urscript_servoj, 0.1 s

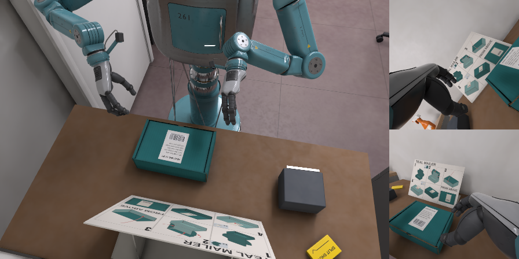R joints 55 60 -52 128 54 -56 76, 471 -147 202, 0 57 -82, 100 -1 0, 60, tips 15 9 124, 22 85 126, 4 84 126. L joints 28 36 -54 142 -29 -93 48, 451 176 185, 57 24 -78, -82 9 -57, 60, tips 15 -10 124, 21 -84 125, 4 -85 125. Torso joints 309. Base. Camera 934 186 878, -51 -14 -85, -22 98 -3
servoj([0.9559, 1.0556, -0.9123, 2.2342, 0.9367, -0.9804, 1.3294]) # right
rq_move(96) # right
set_thumb([0.015, 0.009, 0.124]) # right
set_index([0.022, 0.085, 0.126]) # right
set_middle([0.004, 0.084, 0.126]) # right
servoj([0.4967, 0.6268, -0.9440, 2.4863, -0.5128, -1.6250, 0.8337]) # left
rq_move(96) # left
set_thumb([0.015, -0.010, 0.124]) # left
set_index([0.021, -0.084, 0.125]) # left
set_middle([0.004, -0.085, 0.125]) # left
set_torso([0.309])
set_base([0.000, 0.000, 0.0000])

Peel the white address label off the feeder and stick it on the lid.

halt
